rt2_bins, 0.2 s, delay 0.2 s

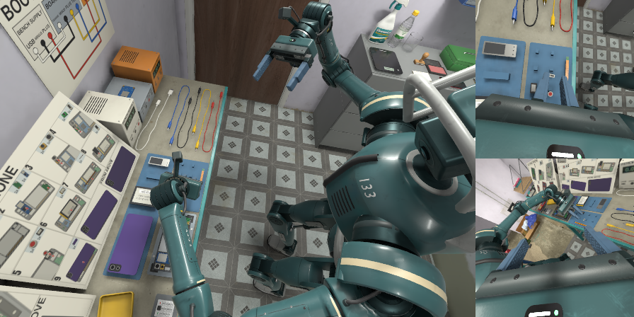R 396 -154 338, 17 86 -48, 82 -39 -41, 110. L 526 83 50, 10 -61 -79, -99 -16 0, 22. Base. Camera 339 368 750, 10 -52 -85, -91 -39 14

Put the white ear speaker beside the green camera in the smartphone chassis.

0 128 128 128 128 128 128 0 128 126 125 129 128 127 205 128 128 128
